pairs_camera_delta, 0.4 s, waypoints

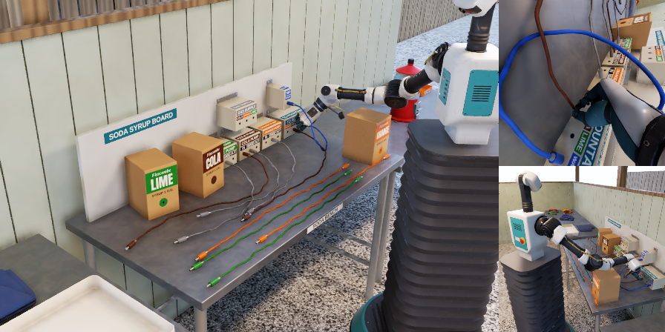R 236 -170 2585, -40 47 79, -63 49 -61, 0, tips 20 37 125, 20 54 126, 6 45 63, -10 43 56, -22 42 51. Base. Camera 1053, 1 -90 -44

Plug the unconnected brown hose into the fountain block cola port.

position x=-10 y=-8 z=+6 rotation rx=+0.6 ry=-0.3 rz=+0.6 grip=+1 thumb thumb_x=-5 thumb_y=+10 thumb_z=-3 index index_x=-2 index_y=-10 index_z=-4 middle middle_x=+0 middle_y=-1 middle_z=+3 ring ring_x=+0 ring_y=-1 ring_z=+3 little little_x=+1 little_y=-1 little_z=+2 | base forward=+0 left=+0 turn_left=+0.0
